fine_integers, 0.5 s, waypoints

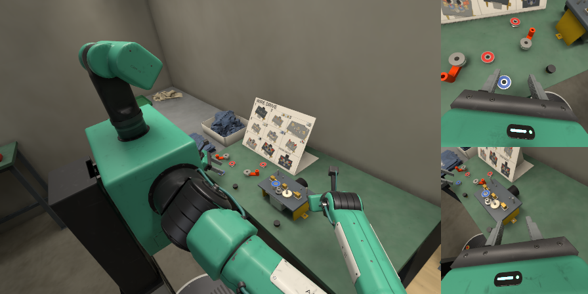R 493 -223 197, 41 62 -66, 83 -55 0, 50. L 411 317 63, 63 -35 -70, -48 -88 0, 63. Base. Camera -4 -575 851, 37 74 -56, 82 -54 -18
49322,-22300,19743,-22557,-12039,-10096,5006,41082,31660,6344,26409,-6745,11186,6278,0,0,0

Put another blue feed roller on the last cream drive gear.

49248,-22355,19763,-22561,-12039,-10098,5006,40242,34376,5144,26963,-5737,11356,6278,-7,-72,-2
